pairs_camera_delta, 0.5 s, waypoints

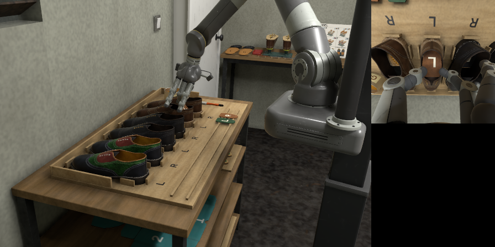R -13 -104 1567, -24 87 43, -35 34 -87, 28, tips 0 -27 176, 30 112 166, 0 25 178, -30 112 167. Base. Camera 641, 2 -92 -39

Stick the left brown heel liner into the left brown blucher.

position x=+3 y=+11 z=+4 rotation rx=+0.1 ry=+0.0 rz=+0.0 grip=-15 thumb thumb_x=+0 thumb_y=+2 thumb_z=+0 index index_x=+0 index_y=+1 index_z=+0 middle middle_x=+0 middle_y=-3 middle_z=-1 ring ring_x=+0 ring_y=+6 ring_z=-5 | base forward=+0 left=+0 turn_left=+0.0
